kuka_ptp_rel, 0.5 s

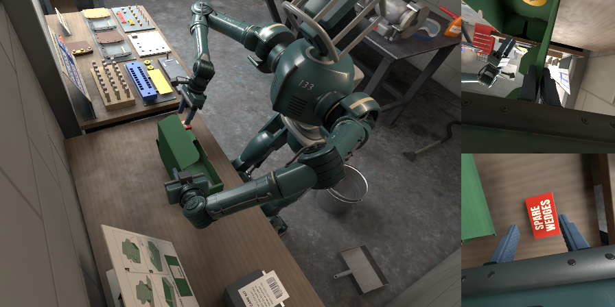R joints 96 65 -107 134 -117 71 -103, 398 -226 846, 37 4 -93, -3 -100 -5, 62. L joints 111 23 -147 68 -153 -66 66, 548 73 936, -13 -90 -42, 99 -13 -2, 8. Torso joints 311. Base. Camera 740 542 1647, -40 -50 -77, -86 49 13

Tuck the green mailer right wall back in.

R: PTP_REL {A1 -2.82, A2 -1.85, A3 3.10, A4 -6.74, A5 -0.17, A6 -17.60, A7 3.04}
L: PTP_REL {A1 -0.11, A2 -0.01, A3 0.00, A4 -0.05, A5 0.01, A6 0.01, A7 -0.07}
L: GRIP(0.0)
